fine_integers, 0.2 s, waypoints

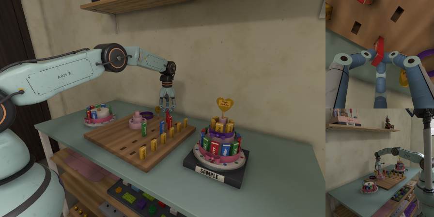R 695 -86 943, 3 0 -100, 1 100 0, 6, tips 0 -15 146, 5 7 143, -7 7 143. Base. Camera -73 -555 1286, 79 51 -34, 55 -84 0
69540,-8561,94256,220,31138,10,623,0,-1526,14606,509,694,14291,-664,676,14250,0,0,0

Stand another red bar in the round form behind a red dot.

69573,-8422,96056,216,31135,29,0,0,574,13406,-791,-906,13191,536,-724,13250,0,2,0
